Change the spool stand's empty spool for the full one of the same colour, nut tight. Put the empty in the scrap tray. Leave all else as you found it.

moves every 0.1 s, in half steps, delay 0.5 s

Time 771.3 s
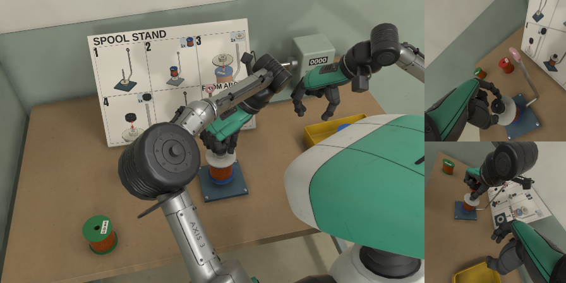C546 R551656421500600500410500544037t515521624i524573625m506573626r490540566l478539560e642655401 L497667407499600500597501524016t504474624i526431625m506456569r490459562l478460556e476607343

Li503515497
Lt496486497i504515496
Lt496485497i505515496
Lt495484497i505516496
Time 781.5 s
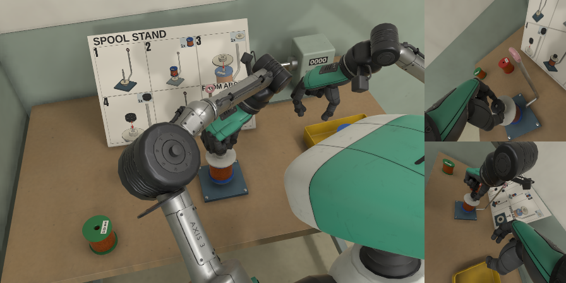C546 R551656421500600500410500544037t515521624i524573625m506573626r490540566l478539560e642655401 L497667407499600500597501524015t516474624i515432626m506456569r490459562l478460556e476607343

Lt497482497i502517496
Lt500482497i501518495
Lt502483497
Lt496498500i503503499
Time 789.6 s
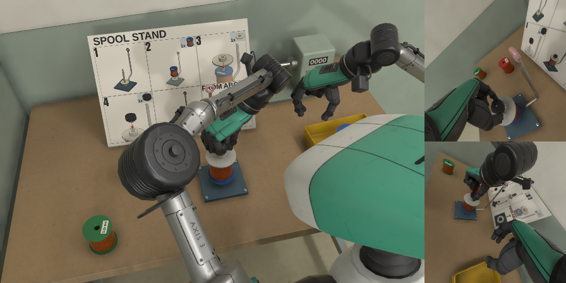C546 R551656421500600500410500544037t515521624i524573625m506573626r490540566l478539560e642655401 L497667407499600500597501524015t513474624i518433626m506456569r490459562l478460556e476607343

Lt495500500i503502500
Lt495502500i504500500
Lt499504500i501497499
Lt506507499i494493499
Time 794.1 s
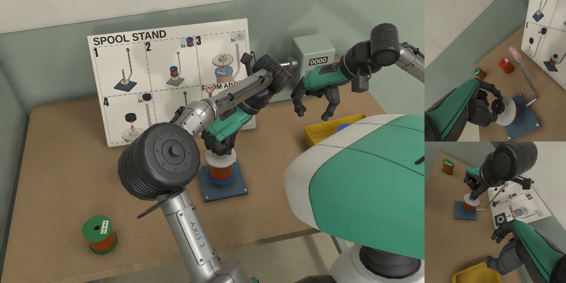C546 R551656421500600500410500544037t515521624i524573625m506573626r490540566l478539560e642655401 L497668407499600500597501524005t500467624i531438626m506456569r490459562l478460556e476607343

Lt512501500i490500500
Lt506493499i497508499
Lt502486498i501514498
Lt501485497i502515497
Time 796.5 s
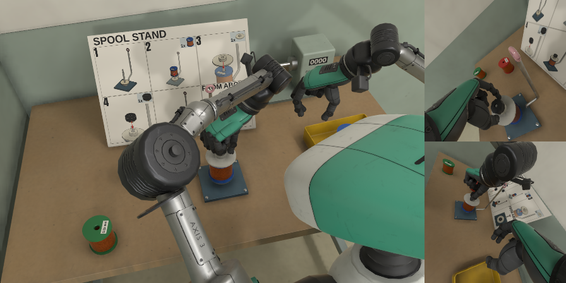C546 R551656421500600500410500544037t515521624i524573625m506573626r490540566l478539560e642655401 L497668407499600500597501524017t506475624i524431626m506456569r490459562l478460556e476607343

hold
Lt496486497i503515496
Lt496485497i505515496
Lt495484497i506516496
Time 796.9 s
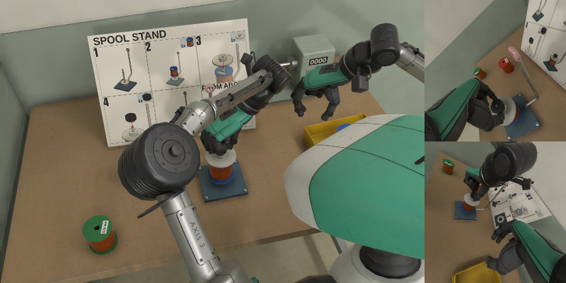C546 R551656421500600500410500544037t515521624i524573625m506573626r490540566l478539560e642655401 L497668407499600500597501524016t517475624i515432625m506456569r490459562l478460556e476607343

Lt496482497i505516496
Lt497482497i503517495
Lt499482497i500517495
Lt502482497i498517495
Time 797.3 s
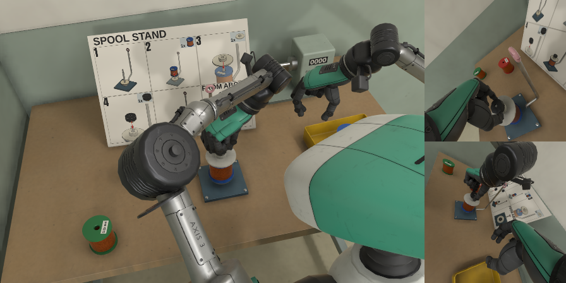C546 R551656421500600500410500544037t515521624i524573625m506573626r490540566l478539560e642655401 L497668407499600500597501524015t514474624i517433626m506456569r490459562l478460556e476607343

Lt496497500i502503500
Lt495501500i504500500
Lt496502500i503499500
Lt501505500i498496500
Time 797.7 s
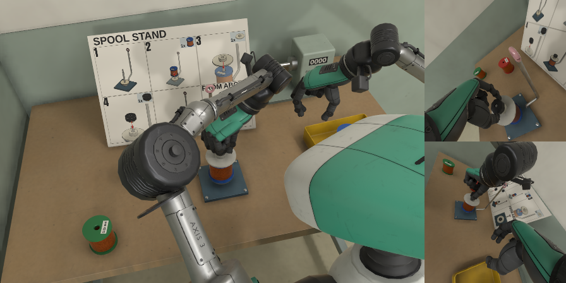C546 R551656421500600500410500544037t515521624i524573625m506573626r490540566l478539560e642655401 L497668407499600500597501524009t504470624i528436626m506456569r490459562l478460556e476607343

Lt510508500i491492500
Lt516509500i484492500
Lt517506500i485495500
Lt511500499i491502499
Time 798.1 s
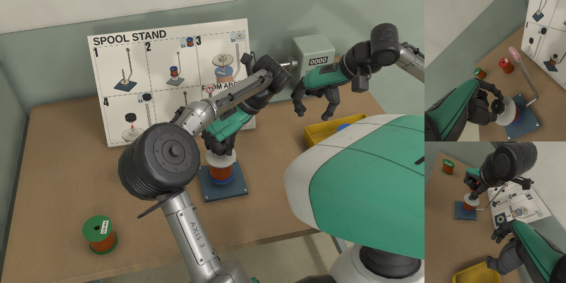C546 R551656421500600500410500544037t515521624i524573625m506573626r490540566l478539560e642655401 L497668407499600500597501524006t498468624i533438626m506456569r490459562l478460556e476607343

Lt505491498i498509498
Lt501485497i501515497
Lt498486497i502515497
Lt497486497
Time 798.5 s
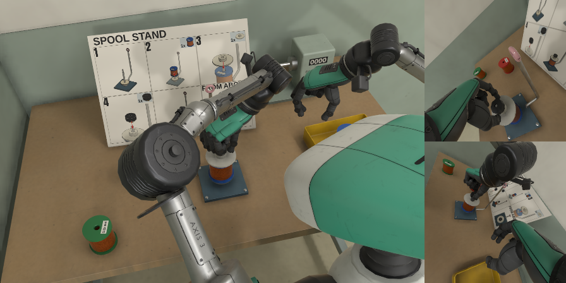C546 R551656421500600500410500544037t515521624i524573625m506573626r490540566l478539560e642655401 L497668407499600500597501524019t510476624i521430626m506456569r490459562l478460556e476607343

Lt497486497i503515496
Lt496485497i504515496
Lt495484497i505515496
Lt495483497i505516496
Lt497482497i504517496
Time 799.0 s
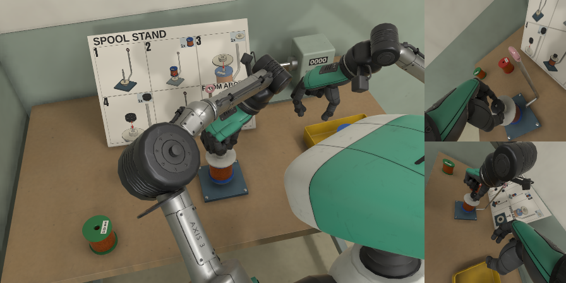C546 R551656421500600500410500544037t515521624i524573625m506573626r490540566l478539560e642655401 L497668407499600500597501524015t516474624i515432625m506456569r490459562l478460556e476607343

Lt499482497i502518495
Lt501482498i499517496
Lt496496500i503504500
Lt496500500i503501500
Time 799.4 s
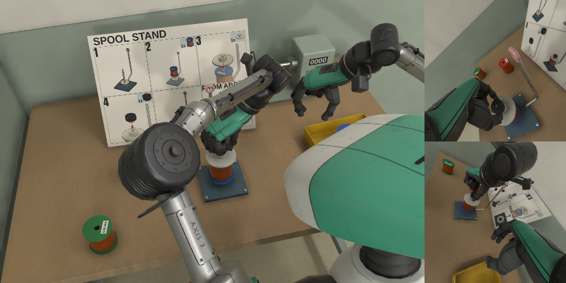C546 R551656421500600500410500544037t515521624i524573625m506573626r490540566l478539560e642655401 L497668407499600500597501524014t511473624i520433626m506456569r490459562l478460556e476607343

Lt496502499i504499499
Lt499504500i501497499
Lt506507500i494493500
Lt514509500i486492500
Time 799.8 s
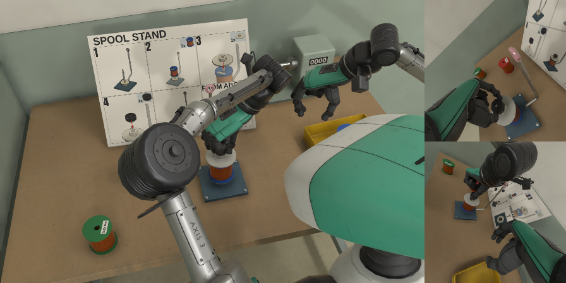C546 R551656421500600500410500544037t515521624i524573625m506573626r490540566l478539560e642655401 L497668407499600500597501524007t502468624i530438626m506456569r490459562l478460556e476607343

Lt518507500i483494500
Lt513502500i488499500
Lt506494499i495506499
Lt502487498i500513498
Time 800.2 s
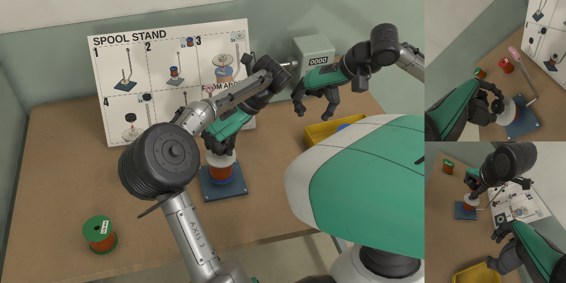C546 R551656421500600500410500544037t515521624i524573625m506573626r490540566l478539560e642655401 L497668407499600500597501524008t497469624i533437625m506456569r490459562l478460556e476607343

Lt501485497i502516497
Lt497486497
Li503514496
Lt496486497i504515496
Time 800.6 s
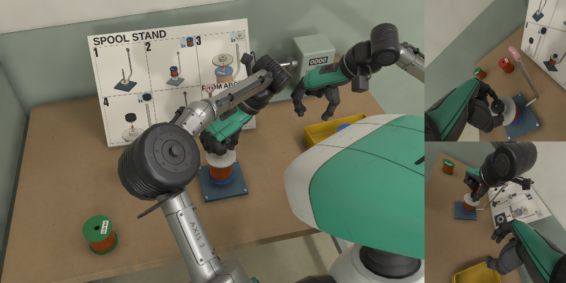C546 R551656421500600500410500544037t515521624i524573625m506573626r490540566l478539560e642655401 L497668407499600500597501524020t515477624i516429625m506456569r490459562l478460556e476607343

Lt496485497i505515496
L501500499t495483497i505516496
Lt496482497i504516496
Lt497482497i502517496
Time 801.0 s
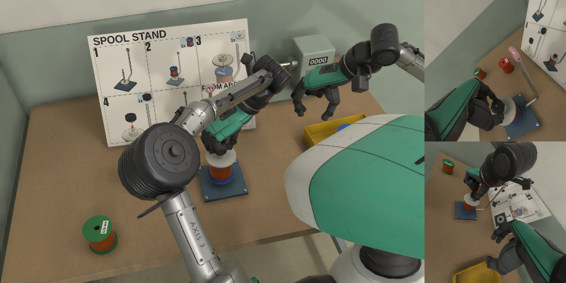C546 R551656421500600500410500544037t515521624i524573625m506573626r490540566l478539560e642655401 L497668407499600500597501524015t516474624i515433626m506456569r490459562l478460556e476607343

Lt500482497i501518495
hold
Lt496498500i503503499
Lt495502500i503499500
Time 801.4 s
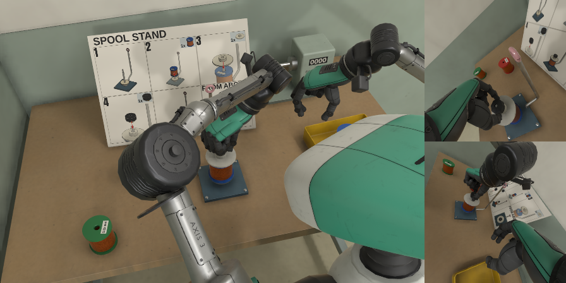C546 R551656421500600500410500544037t515521624i524573625m506573626r490540566l478539560e642655401 L497668407499600500597501524013t508472624i523434626m506456569r490459562l478460556e476607343

Lt497503500i502498500
Lt503506500i497495500
Lt511509500i489492500
Lt517509500i484492500
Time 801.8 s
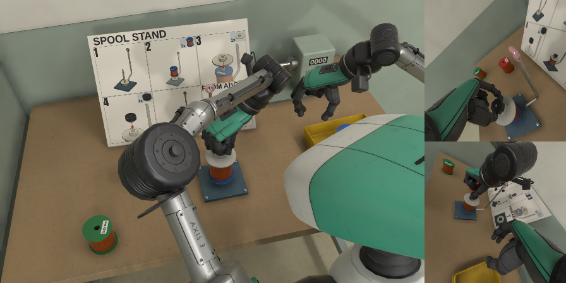C546 R551656421500600500410500544037t515521624i524573625m506573626r490540566l478539560e642655401 L497668407499600500597501524005t501467624i531439625m506456569r490459562l478460556e476607344

Lt515505500i485497500
Lt509498499i492503499
Lt503489498i498511498
Lt501485497i501515497
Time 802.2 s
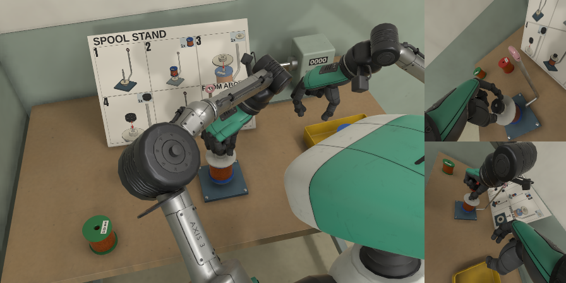C546 R551656421500600500410500544037t515521624i524573625m506573626r490540566l478539560e642655401 L497668407499600500597501524011t500471624i531435626m506456569r490459562l478460556e476607344

Lt498486497i502515497
Lt498487497i503515497
Lt497486497i504515496
Lt496485497i505515496
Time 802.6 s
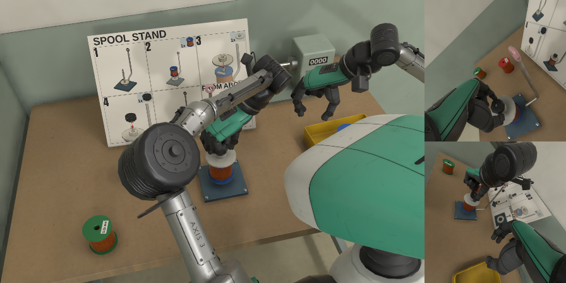C546 R551656421500600500410500544037t515521624i524573625m506573626r490540566l478539560e642655401 L497668407499600500597501524018t516476624i515430625m506456569r490459562l478460556e476607344

Lt495484497i505516496
Lt496483497i505517496
Lt497482497
Lt499482497i501518495
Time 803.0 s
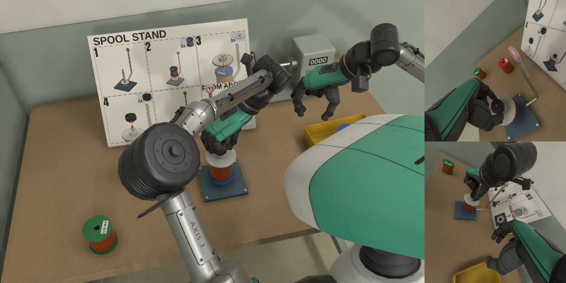C546 R551656421500600500410500544037t515521624i524573625m506573626r490540566l478539560e642655401 L497668407499600500597501524015t515474624i516432626m506456569r490459562l478460556e476607344

Lt501482497i499518495
Lt504488499i498514497
Lt501494500i499507498
Lt496501500i502501499
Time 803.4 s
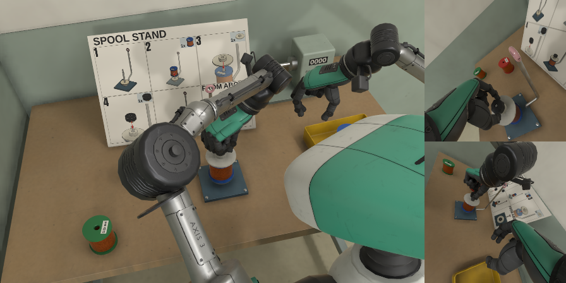C546 R551656421500600500410500544037t515521624i524573625m506573626r490540566l478539560e642655401 L497668407499600500597501524012t507472624i525434626m506456569r490459562l478460556e476607344

Lt495502500i503499499
Lt500505500i499496500
Lt508508500i492492500
Lt515509500i486492500
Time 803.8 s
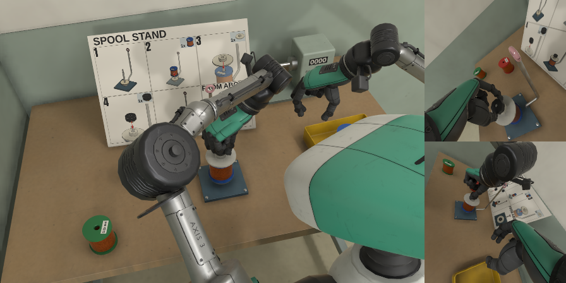C546 R551656421500600500410500544037t515521624i524573625m506573626r490540566l478539560e642655401 L497668407499600500597501524005t501467624i531438626m506456569r490459562l478460556e476607344

Lt515507500i485495500
Lt499499500i501500500m500500501
Lt503501500i497499500m500501504r500500502l500500502
Lt504501500i497499500m500501505
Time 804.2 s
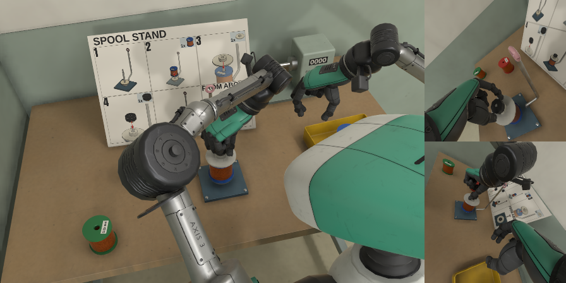C546 R551656421500600500410500544037t515521624i524573625m506573626r490540566l478539560e642655401 L497668407499600500597501524010t498470624i532435625m506456569r490459562l478460556e476607344

Lt506494500i493499500r500501504l501501504
Lt503494500i497503500
Lt501494500i499505500
Lt500500499i500506500
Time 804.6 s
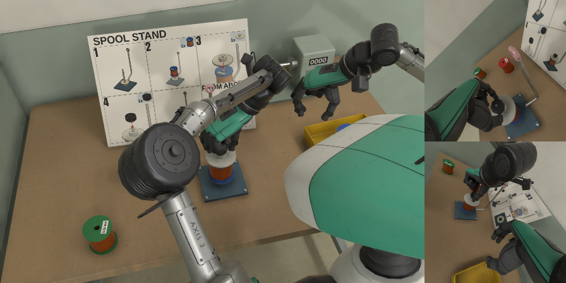C546 R551656421500600500410500544037t515521624i524573625m506573626r490540566l478539560e642655401 L497668407499600500597501524019t509476625i521429626m506456570r490459562l478460556e476607344

Lt500496499i500503499
Lt501491498i501506498m500500499r500500498l500500498
Lt501486497i501510497m500500497r500500497
Lt501486497i501511498l500500497
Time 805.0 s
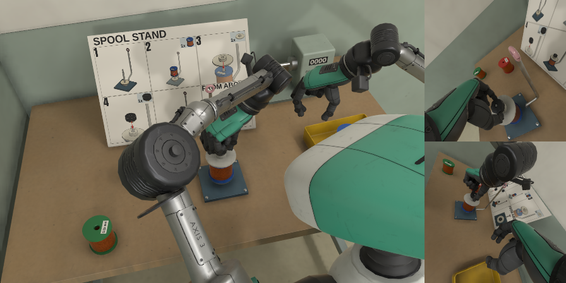C546 R551656421500600500410500544037t515521624i524573625m506573626r490540566l478539560e642655401 L497668407499600500597501524016t515474625i515429626m506457574r490460566l479461560e476607344

Lt502487497m500500497r500500497
Lm500500497r500500497l501500497
Lm500500497r500500497
Lm500500497r500500497l501499498
Lm500500497r500500497l500500498
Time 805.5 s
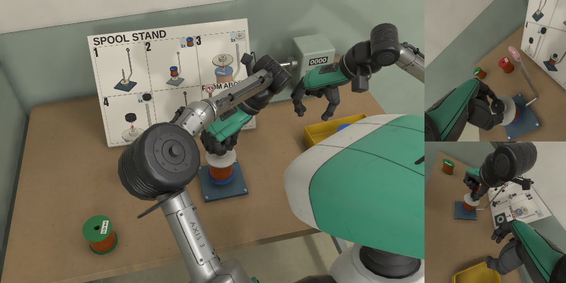C546 R551656421500600500410500544037t515521624i524573625m506573626r490540566l478539560e642655401 L497668407499600500597501524014t514473625i515431625m506457573r490460565l479461558e476607344

hold
Lm500500497r499499498l500500498
hold
hold
